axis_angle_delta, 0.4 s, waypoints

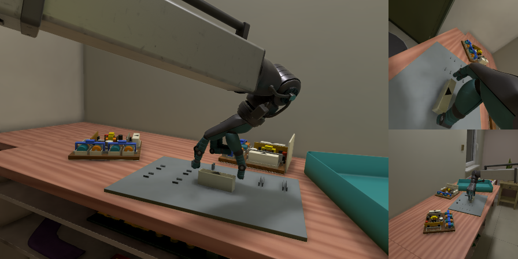R 549 -489 54, -1 0 -100, 36 93 0, 93, tips 15 -8 122, 24 102 120, 6 103 123, -9 32 79, -18 32 70. Base. Camera -6 -466 244, 98 7 -18, 8 -99 6

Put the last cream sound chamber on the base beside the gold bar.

position: 0.0 0.1 -1.3; thumb: 0.0 -0.1 0.0; middle: 0.0 0.0 0.0; ring: 0.0 0.0 -0.1; little: 0.1 0.0 0.0
base: 0.0 0.0 0.0
